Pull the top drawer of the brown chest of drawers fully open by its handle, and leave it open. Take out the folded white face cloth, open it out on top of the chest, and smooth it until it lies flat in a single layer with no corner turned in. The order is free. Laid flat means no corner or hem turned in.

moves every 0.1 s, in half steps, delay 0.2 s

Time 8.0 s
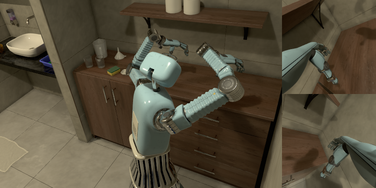C536 R602715574500600500596500528108t516523626i525655627m507655627r489656622l472656603e581683490 L539731662500600500404500472108t516477626i525345627m507345627r489344622l472344603e460745649

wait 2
R500502500e500496500 Le496500498
Re499492498 L500502500e495498496
Re501490497 Le491496494
Re501488497 Le490494492
Re500482496 Le489492490
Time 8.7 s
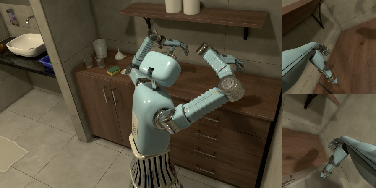C536 R602716574500600500596500528108t516523626i525655627m507655627r489656622l472656603e581681489 L539731662500600500404500472108t516477626i525345627m507345627r489344622l472344603e459745648

Re500480496 Le486490490
Re498478497 Le485488488
R501502497e500480496 Le487488487
Re501478497 Le487488487
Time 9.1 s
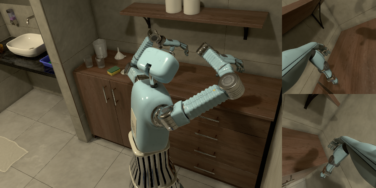C536 R602716574500600500596500528108t516523626i525655627m507655627r489656622l472656603e581677489 L539731662500600500404500472108t516477626i525345627m507345627r489344622l472344603e456742646

Re499478498 Le488488484
Re499476498 Le488486484
Re499476498 Le488486484
Re500480500 Le489486486
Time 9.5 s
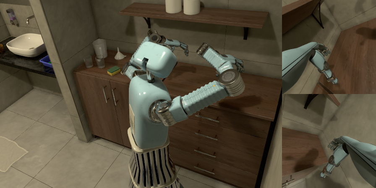C536 R602716574500600500596500528108t516523626i525655627m507655627r489656622l472656603e581671488 L539731662500600500404500472108t516477626i525345627m507345627r489344622l472344603e453739643

R499498498e500482500 L499498498e490488488
Re500484500 Le492490488
Re500486500 Le494490490
R500498500
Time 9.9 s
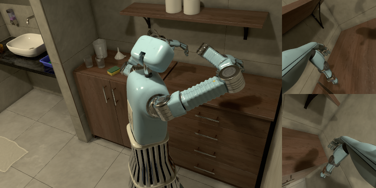C536 R602716574500600500596500528108t516523626i525655627m507655627r489656622l472656603e580667488 L539731662500600500404500472108t516477626i525345627m507345627r489344622l472344603e451737640

Re500494500 L500498500e498496497
hold
hold
hold
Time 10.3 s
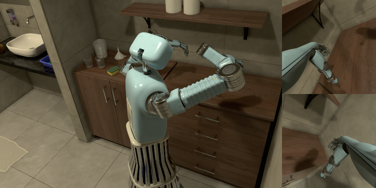C536 R602715574500600500596500528108t516523626i525655627m507655627r489656622l472656603e580666488 L539731662500600500404500472108t516477626i525345627m507345627r489344622l472344603e450736639

hold
R500510496505502504500t500504500i500495500m500495500r500495500l500497502
R499526491512504511500t500508502i500488500m500488500r500488500l500491503
R500550486521508522500t500510501i500488500m500488500r500488500l500490502 L501498497
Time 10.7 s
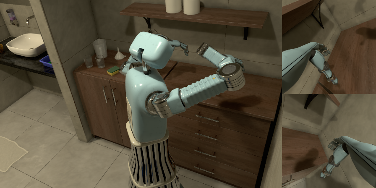C536 R602716574499600500596500528108t516523626i525655627m507655627r489656622l472656603e581667487 L539731662500600500404500472108t516477626i525345627m507345627r489344622l472344603e450736639

R499572484529510531500t500510500i500488500m500488500r500488500l500488500
R499592479538512537500t500513500i500488500m500488500r500488500l500489500
R498604475541514542500i500488500m500488500r500488500l500488500
R498608475542514544500i500488500m500488500r500488500l500489500
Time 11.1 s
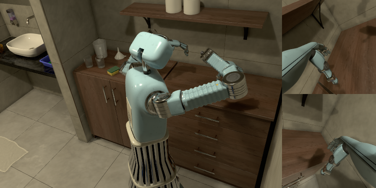C536 R601729572481596519596514523088t516535628i525639627m506639627r489640622l472641606e584680476 L539731662500600500404500472108t516477626i525345627m507345627r489344622l472344603e450736639

R498610475543516541500t500505499i500488500m500488500r500488500l500489499
R497610476543516541500t500508500i500488500m500488500r500488500l500489500
R495612477542514544500t500511500i500488500m500488500r500489500l500490500
R495614477542514544500t500511500i500495500m500495500r500495500l500495500
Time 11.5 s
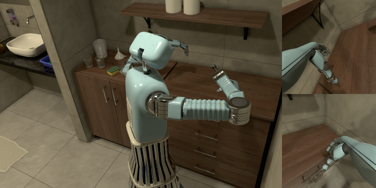C536 R599752568457574551590538521063t516544628i525623627m506623627r489623622l472625606e582702459 L539731661500600500404500472108t516477626i525345627m507345627r489344622l472344603e450736639

R495614477544516543500t500511499i500496500m500496500r500496500l500497500e458588453
R492614479542516544500t500511499
R488610481541514542500t500500499
R495586484532512532500t500505500i500495499m500497499e488534503
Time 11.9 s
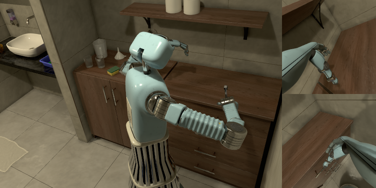C536 R597776565444535575576559528040t516557628i525614627m506615627r489615622l472618606e573721448 L539731661500600500404500472108t516477626i525345627m507345627r489344622l472344603e450735639

R503562486520512520500t500502500i500499500m500499500e479546501
R504550491515508516500t500507500i500497500m500498500e454584494
R497550492516506518500t500503499i500503500m500501500
R497554492519508519500t500501500i500501500m500500501
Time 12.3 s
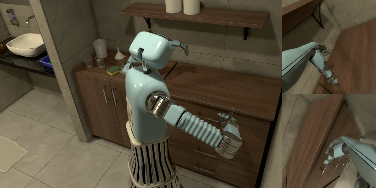C536 R596793562447503585563568537032t516563627i525611627m506612627r489614622l472617606e566735448 L539731662500600500404500472108t516477626i525345627m507345627r489344622l472344603e450735638

R494578490527512528500i500502500m500501500
R485598488536516538500m500501500
R473596496539522542500
R463578509534528542500t500500499i500501500
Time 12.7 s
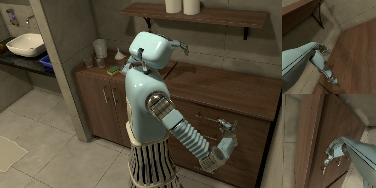C536 R595805560454479586553571546031t516565627i525612627m506613627r489614622l472617606e546761456 L539731661500600500404500472108t516477626i525345627m507345627r489344622l472344603e450735639

R450554525525534543500
R441536538518538543500
R436522545514540544500
R433516547514540544500t500499500
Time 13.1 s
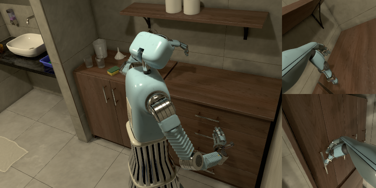C536 R588819564486448584541574553031t516565627i525613627m506613627r489614622l472617606e526773467 L539731662500600500404500472108t516477626i525345627m507345627r489344622l472344603e450735639

R438512544511536540500
R449508539510530534500
R463504528508522523500
R477502517504514514500
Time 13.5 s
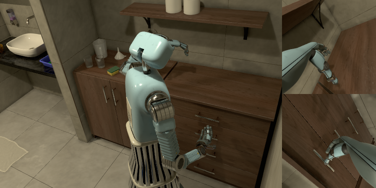C536 R576822573527442577531581550031t516566627i525613627m506613627r489614622l472617606e506778475 L539731662500600500404500472108t516477626i525345627m507345627r489344622l472344603e450735639

R490502506
R498502501501500502500
R500500500
hold
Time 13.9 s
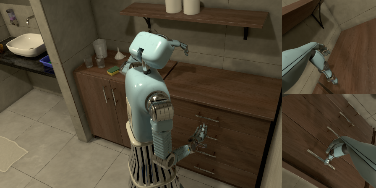C536 R572823576540443572528582550031t516565627i525613627m506613627r489614622l472617606e501778478 L539731662500600500404500472108t516477626i525345627m507345627r489344622l472344603e450735639

R501500502
R506498506
R510496512
R517494523
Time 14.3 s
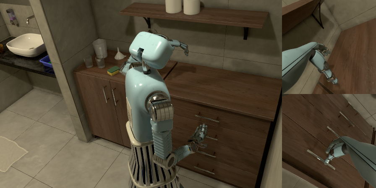C536 R573823577539442572528582550031t516565627i525613627m506613627r489614622l472617606e501778478 L539731661500600500404500472108t516477626i525345627m507345627r489344622l472344603e450735639

R522492531
R524488534
R523486533
R518486529
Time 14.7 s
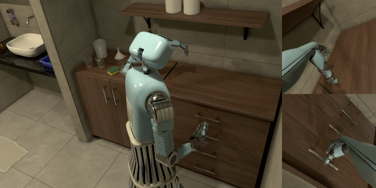C536 R577821583539442572528582551031t516565627i525613627m506613627r489614622l472617606e506778483 L539731662500600500404500472108t516477626i525345627m507345627r489344622l472344603e450735639

R515484524t500504501i500495500m500495500r500495500l500495500
R510486515t500505500
R505490508t500504501i500495500m500495500r500495500l500495500
R500496504t500505499i500495500m500495500r500495500l500495500
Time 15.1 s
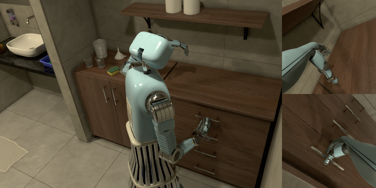C536 R581818588539442572528582550027t516568627i525611627m506611627r489611622l472614606e510778486 L539731662500600500404500472108t516477626i525345627m507345627r489344622l472344603e450735639

Ri500495500m500495500r500495500l500495500
Ri500495500m500495500r500495500l500495500
Rt500499501i500495500m500495500r500495500l500495500
Rt500497501i500495500m500495500r500495500l500495500
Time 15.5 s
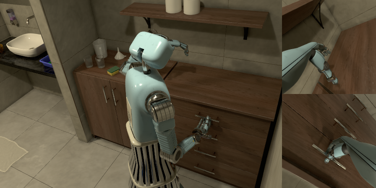C536 R581818589539442572528582550015t516573626i525604627m506604627r489604622l472607606e510778486 L539731661500600500404500472108t516477626i525345627m507345627r489344622l472344603e450735639

Ri500495500m500495500r500495500l500495500
Ri500495500m500495500r500495500l500495500
Ri500495500m500495500r500495500l500495500
Rt500505500i500499500m500500499r500499500l500495500
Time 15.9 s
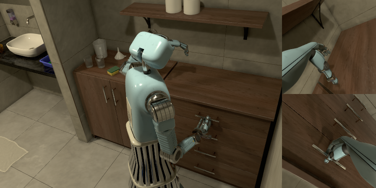C536 R581818589539443572528582550011t517571627i525598627m506598627r489599623l472602606e510778486 L539731662500600500404500472108t516477626i525345627m507345627r489344622l472344603e450735639

Rt500513497i499497499m500499499r500498499
Rt501519493i498494497m500497498r500497499
R498498494t502519491i498491496m500495498
R495502489r500497499
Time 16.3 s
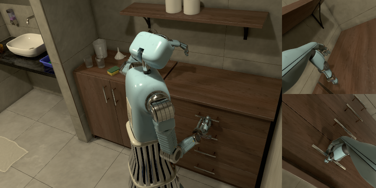C536 R581818589539442572528582550004t516576627i525596627m506597627r489598623l472596606e510778487 L539731662500600500404500472108t516477626i525345627m507345627r489344622l472344603e450735639

R488506474t501515494i499491497l501498500
R479508459499500503500
R467508438t501513495r500496499l500498500
R459508422t501513494
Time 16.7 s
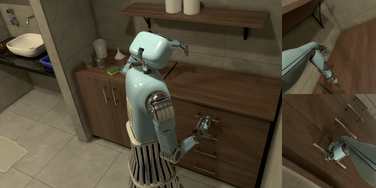C536 R580817588538442572529582550000t517581625i525595627m507597627r489600623l472597606e509778483 L539731662500600500404500472108t516477626i525345627m507345627r489344622l472344603e450735639

R456510412r500496498
R455510410
R454510409
R452510407
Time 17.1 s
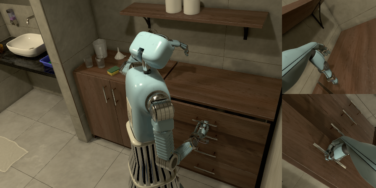C536 R573817574538443572528582550000t516581625i525595627m507597627r489600623l472598606e500777469 L539731662500600500404500472108t516477626i525345627m507345627r489344622l472344603e450735639

R452510407
R454510409
R454510409
R452510407
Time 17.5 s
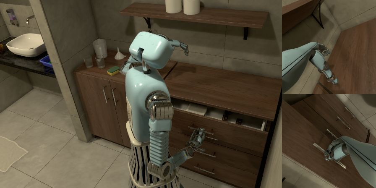C536 R563816557538443572528582550000t516581625i525595627m507597627r489600623l472598606e490773456 L539731662500600500404500472108t516477626i525345627m507345627r489344622l472344603e450735639

R452510407
R452510407
R454510409
R455510410
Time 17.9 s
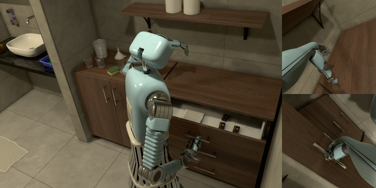C536 R554816541538443572528582550000t516581625i525595627m507597627r489601623l472598606e479767447 L539731662500600500404500472108t516477626i525345627m507345627r489344622l472344603e450735639

R458510415
R463510424
R469510437
R477510448
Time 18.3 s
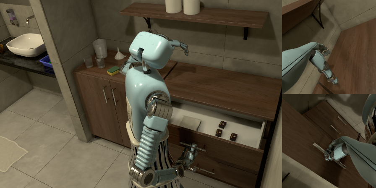C536 R546816525538442572528582550000t516581625i525595627m507597627r489600623l472598606e471760441 L539731662500600500404500472108t516477626i525345627m507345627r489344622l472344603e450735639

R482510461
R488508470
hold
hold
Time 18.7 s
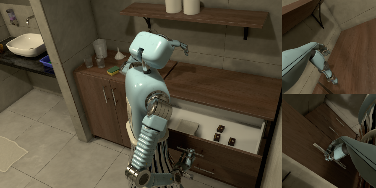C536 R542816518538442572528582550000t516581625i525595627m507597627r489600623l472598606e468757439 L539731662500600500404500472108t516477626i525345627m507345627r489344622l472344603e450735639

hold
R495510484
R494510480
R491508475
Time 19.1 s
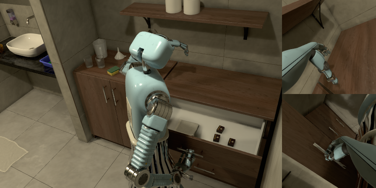C536 R542816518538442572529582550000t516581625i525595627m507597627r489600623l472598606e468757439 L539731662500600500404500472108t516477626i525345627m507345627r489344622l472344603e450735639

R490508473
R490510473
R491510475
R490508473
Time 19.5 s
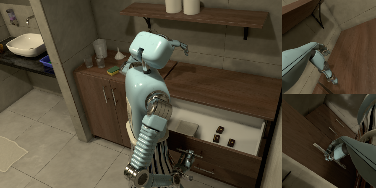C536 R541816516538442572529582550000t516581625i525595627m507597627r489600623l472598606e467756439 L539731662500600500404500472108t516477626i525345627m507345627r489344622l472344603e450735639

R490508473
R490508473
R491508475
R489510471r500497499
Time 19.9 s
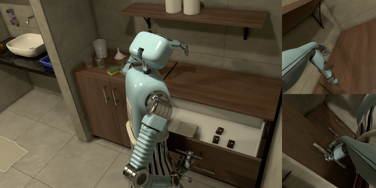C536 R540816514538442572529582550000t516582625i525595627m507597627r489601623l472598606e467756438 L539731662500600500404500472108t516477626i525345627m507345627r489344622l472344603e450735639

R499500498500500500500
hold
hold
hold
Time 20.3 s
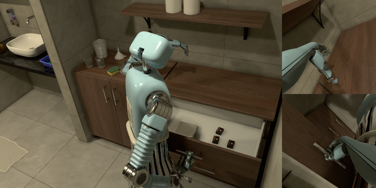C536 R540816514537442573530581550000t516582625i525594627m507596627r489601622l472598606e466756439 L539731661500600500404500472108t516477626i525345627m507345627r489344622l472344603e450735639

R497502495
R500500500500500500500
hold
hold
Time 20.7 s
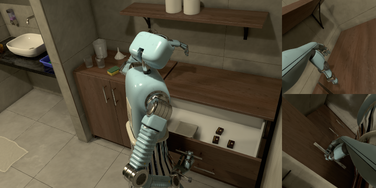C536 R540816514536442573530581550000t516583624i525594627m507596627r489601622l472598606e467756438 L539731662500600500404500472108t516477626i525345627m507345627r489344622l472344603e450735639

hold
L501508487500506500500t500495500i500506500m500506500r500506500l500503503
Rt501505499i499500499m500502500r500502500l500503501 L503518475500514500500t500491502i500512500m500512500r500512500l500509503
Rt500491502i500511500m500512500r500509500l502506501 L504532457500524500500t500489501i500512500m500512500r500512500
